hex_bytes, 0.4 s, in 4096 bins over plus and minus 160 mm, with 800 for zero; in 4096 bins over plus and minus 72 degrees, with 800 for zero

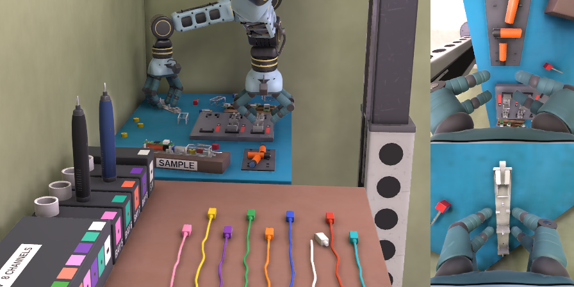R -152 511 2041, 0 100 0, -82 0 -57, 31, tips 19 -24 131, 19 23 131, -19 23 131, -19 -23 131. L 112 453 1614, 2 99 14, -100 0 9, 33, tips 19 25 109, 19 -24 110, -19 -24 109, -19 24 109. Base. Camera 526, 0 30 95, 100 0 0

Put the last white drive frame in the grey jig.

800800800800800800D0080084C7FE8007C87F58007B480280084C802800800800800800800B50800800800800800800800800800800800800800800800
